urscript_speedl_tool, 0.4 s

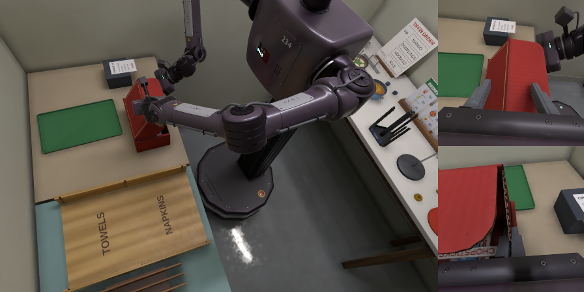R -174 965 766, -77 57 -29, -36 0 93, 2. L -150 855 636, -24 70 67, 94 0 34, 70. Base. Camera 1077, 13 87 48, 99 -15 0

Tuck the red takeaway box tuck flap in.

speedl(in_tool([0.000, 0.000, 0.000, 0.00, 0.00, 0.00]), a=5) # right
rq_move(254) # right
speedl(in_tool([-0.045, -0.035, 0.045, 0.00, 0.00, 0.00]), a=5) # left
rq_move(92) # left
set_base([0.000, 0.000, 0.000])
